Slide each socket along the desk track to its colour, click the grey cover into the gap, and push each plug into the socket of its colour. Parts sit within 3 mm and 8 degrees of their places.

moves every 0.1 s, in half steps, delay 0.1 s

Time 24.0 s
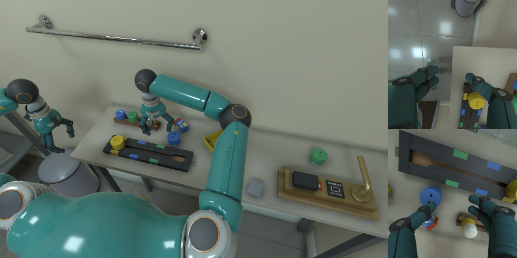C549 R461655385500600501400500499061t500460646i512538646m488538647e528612354 L375648368500600500529500596050t500534645i512467646m488467646e314601325

R545512505498528498500
R524520504500516498500
R510516501500508500500
R502504500500502500500
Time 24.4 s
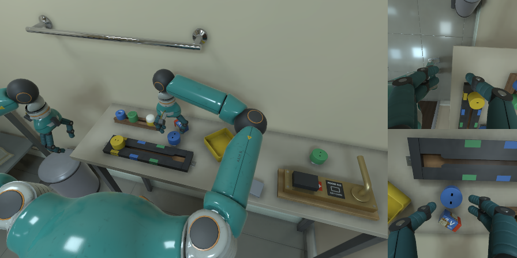C549 R472657386500600500402500521061t500460646i512538646m488538647e537613351 L375648368500600500529500596050t500534645i512467646m488467646e314601325

hold
hold
hold
hold
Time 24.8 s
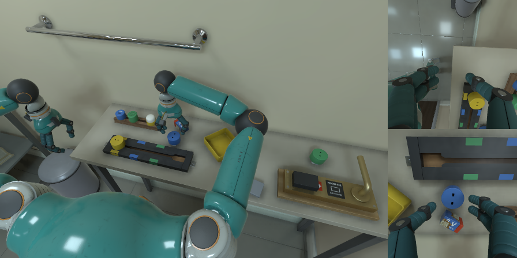C549 R472658386500600500402500522061t500460646i512538646m488538647e537614351 L375648368500600500529500596050t500534645i512467646m488467646e314601325

R498512500
R498524500
R498536500e504512500
R500542500
